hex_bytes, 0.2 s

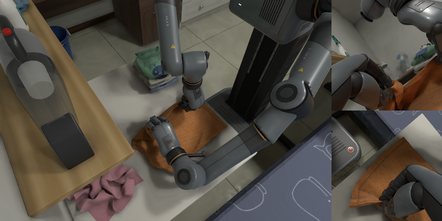R 77 701 542, -41 81 42, 57 59 -58, 0, tips 16 39 124, 24 52 125, 6 51 125, -13 48 121. L -28 692 421, -40 62 67, 33 78 -53, 0, tips 17 -44 121, 24 -58 124, 6 -57 124, -13 -54 121. Base. Camera 1496, 0 82 57, 100 0 0

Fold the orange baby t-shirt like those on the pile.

81082780291281F827FEA8008008008008008008008008008008008007FF8218078428047FBFFF800800800800800800800800800800800800800800800
